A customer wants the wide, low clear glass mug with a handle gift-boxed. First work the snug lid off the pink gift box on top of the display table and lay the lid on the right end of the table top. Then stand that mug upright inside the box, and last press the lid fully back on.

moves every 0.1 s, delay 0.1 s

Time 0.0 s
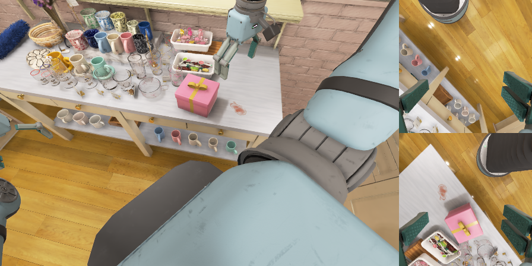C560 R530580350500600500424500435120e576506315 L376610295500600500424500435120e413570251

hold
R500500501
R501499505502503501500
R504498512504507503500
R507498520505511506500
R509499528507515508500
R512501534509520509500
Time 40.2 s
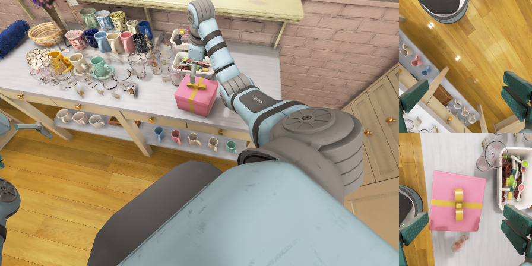C560 R499612386492598521523481596120e530587329 L376609295500600500424500435120e413570252

hold
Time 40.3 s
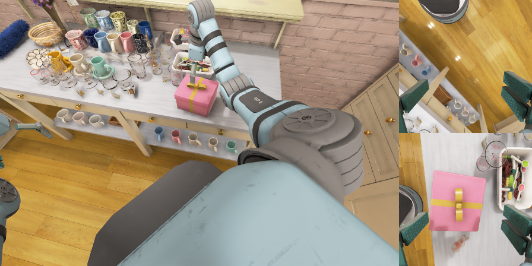C560 R499612386492598521523481596120e530587329 L376609295500600500424500435120e413570252

done
